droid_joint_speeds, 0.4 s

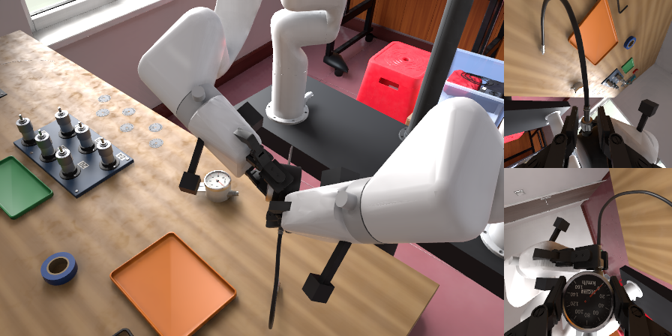R joints 56 15 -39 108 86 71 -6, 538 53 264, -4 93 -36, -31 -35 -88, 58. L joints -1 5 10 111 51 64 31, 557 100 236, 3 -73 -69, 70 -48 54, 27. Camera 881 355 730, -51 -52 -69, -71 70 0

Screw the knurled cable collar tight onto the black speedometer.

[0.11, 0.14, -0.03, -0.55, -0.90, 0.07, 0.12, 0.45, 0.21, 0.72, 0.03, -1.25, -0.97, 1.01, 0.69, 0.70]
